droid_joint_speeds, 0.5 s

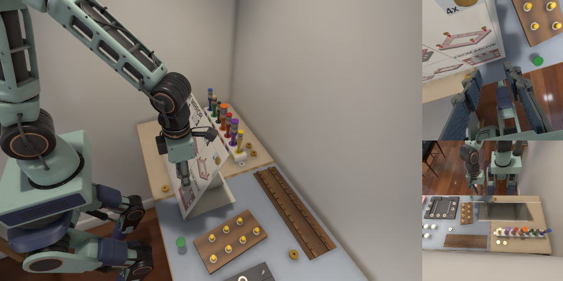R joints -10 14 -41 121 13 49 -35, 374 -169 188, 0 1 -100, -6 -100 -1, 41. Torso joints 340. Base. Camera 309 -559 714, 26 67 -70, 93 -36 0

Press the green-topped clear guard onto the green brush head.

[0.71, 0.40, 0.16, 0.02, 0.40, -0.31, -0.86, 0.70, 0.000, 0.000, 0.000, 0.000]
